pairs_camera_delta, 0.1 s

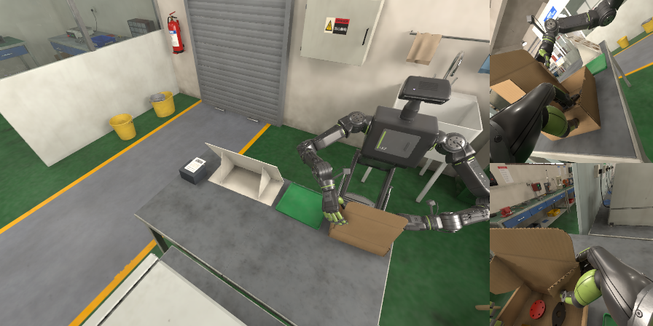R 427 233 962, 65 73 23, -47 62 -63, 36, tips 15 15 124, 21 68 125, 4 65 125, -12 66 122, -27 69 109. L 669 298 1058, -43 59 68, 88 44 18, 7, tips 14 -33 124, 23 -53 125, 7 -57 125, -10 -42 56, -22 -42 51. Base. Camera 1825, -3 -73 -69

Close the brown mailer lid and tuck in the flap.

R: position x=+4 y=+2 z=-2 rotation rx=+0.0 ry=-0.7 rz=-0.7 grip=-4 thumb thumb_x=+1 thumb_y=+0 thumb_z=+0 index index_x=+0 index_y=-4 index_z=+0 middle middle_x=+0 middle_y=-5 middle_z=+0 ring ring_x=+0 ring_y=-5 ring_z=+0 little little_x=+0 little_y=-5 little_z=+0 | L: position x=+0 y=+0 z=+0 rotation rx=+0.1 ry=-0.2 rz=+0.1 grip=-7 thumb thumb_x=+3 thumb_y=-19 thumb_z=-6 index index_x=-1 index_y=+7 index_z=-3 middle middle_x=-1 middle_y=+11 middle_z=-5 ring ring_x=+0 ring_y=+0 ring_z=+0 little little_x=+1 little_y=+1 little_z=+1
